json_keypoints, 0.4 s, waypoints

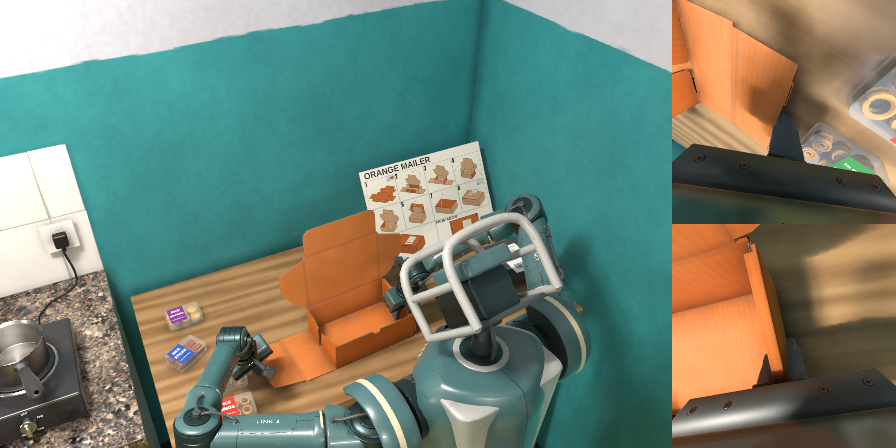R 478 -140 20, 31 -2 -95, -4 -100 1, 9. L 498 274 24, 27 -32 -91, -4 94 -34, 0. Base. Camera -564 627 1252, 71 -40 -58, -51 -86 -3
{"right": {"points": [440.5, -138.2, 134.3, 478.4, -125.9, 20.2, 477.3, -155.1, 20.4]}, "left": {"points": [465.6, 311.9, 132.7, 498.0, 283.2, 20.3, 498.7, 264.4, 27.1]}, "base": [0.0, 0.0, 0.000]}

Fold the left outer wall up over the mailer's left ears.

{"right": {"points": [440.8, -139.3, 121.3, 478.9, -127.8, 7.3, 477.9, -155.0, 7.5]}, "left": {"points": [491.5, 313.6, 168.0, 501.6, 266.2, 57.8, 500.9, 248.4, 67.2]}, "base": [0.0, 0.1, 0.000]}
